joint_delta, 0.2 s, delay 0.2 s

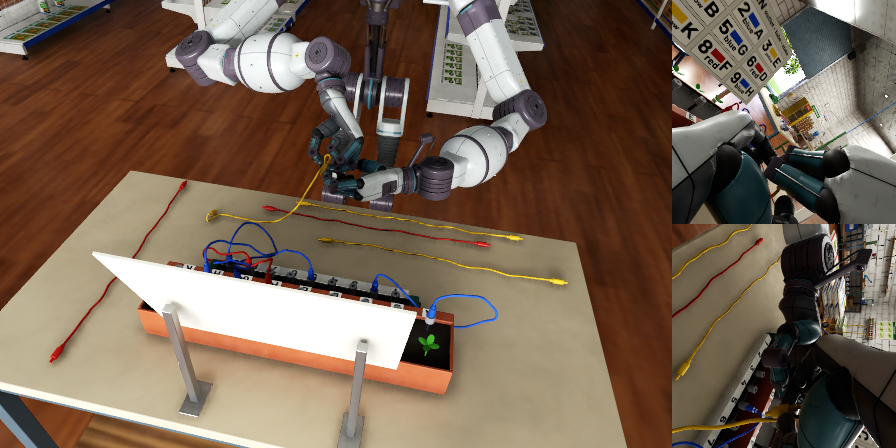R joints 68 31 -64 113 29 -73 -23, 719 -7 237, 67 -35 -65, 29 94 -20, 0, tips 24 42 134, 27 70 135, 9 56 78. L joints 44 36 -44 89 132 -34 7, 700 2 226, -25 -97 0, -97 25 0, 15, tips 25 -33 133, 26 -84 136, 9 -54 94. Torso joints 553. Base. Camera 1590 176 861, -74 -13 -66, -20 98 4

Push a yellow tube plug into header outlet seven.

R457496543417442568575500t501511495i501490495 L499504522459506446471496t500499500i500506498m500500499 B500500500
